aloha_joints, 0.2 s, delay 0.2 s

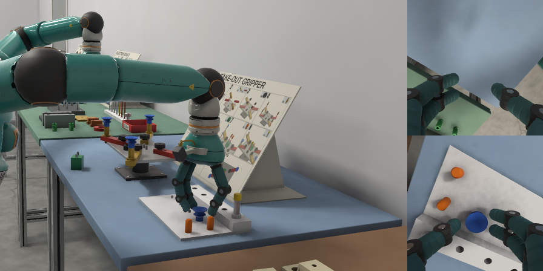R joints 116 91 -89 86 104 -85 -109, 541 -433 888, 1 0 -100, -62 78 0, 36, tips 0 -27 145, 12 26 147, -12 26 147. L joints 134 104 -81 121 -64 101 -94, 392 335 1005, 0 0 -100, -78 -63 0, 41, tips 0 30 145, 12 -29 146, -12 -29 146. Torso joints 367. Base. Camera 250 -1367 1217, 29 94 -19, 96 -29 5
[2.337, 1.823, -1.417, 2.105, -1.124, 1.758, -1.639, 0.33, 0.000, 0.030, 0.145, 0.012, -0.029, 0.146, -0.012, -0.029, 0.146, 2.024, 1.591, -1.548, 1.504, 1.819, -1.478, -1.902, 0.29, 0.000, -0.027, 0.145, 0.012, 0.026, 0.147, -0.012, 0.026, 0.147, 0.367, 0.000, 0.000, 0.000]

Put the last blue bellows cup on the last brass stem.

[2.337, 1.823, -1.418, 2.105, -1.124, 1.758, -1.640, 0.33, 0.000, 0.029, 0.146, 0.012, -0.029, 0.146, -0.012, -0.028, 0.147, 2.011, 1.590, -1.549, 1.508, 1.816, -1.461, -1.901, 0.26, 0.000, -0.023, 0.145, 0.012, 0.022, 0.147, -0.012, 0.021, 0.147, 0.367, 0.000, 0.000, 0.000]
